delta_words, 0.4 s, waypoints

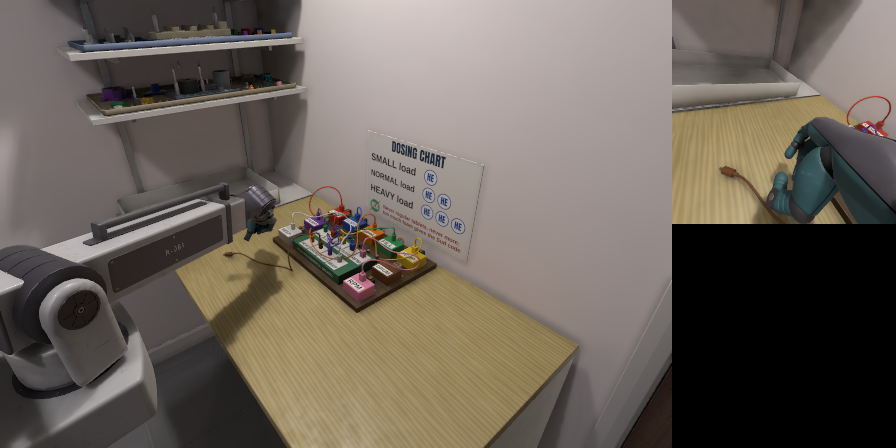R -286 605 1011, -40 91 6, 20 2 98, 7, tips 17 29 104, 18 67 105, 6 36 87, -9 31 79, -18 32 70. Base. Camera 693, -1 49 87, 100 3 0

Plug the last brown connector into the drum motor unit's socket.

R left 57 down 38 away 7 tipaway 0 open 1t500500500i500499500m500500500r500500500l501500500 B500500500
